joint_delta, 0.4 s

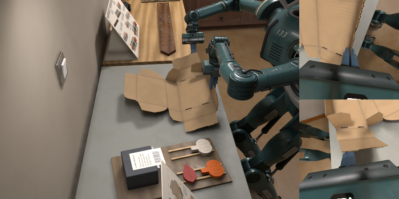R joints 56 72 -62 104 120 -69 -68, 416 -240 78, -1 70 -72, 100 0 -1, 0. L joints 94 26 -93 117 89 -87 2, 367 45 95, 7 0 -100, -100 -2 -7, 3. Torso joints 343. Base. Camera 606 1173 927, 3 -78 -62, -100 0 -5

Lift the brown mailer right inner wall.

R568409507494447471618501 L499500500500501501493498 B500500500
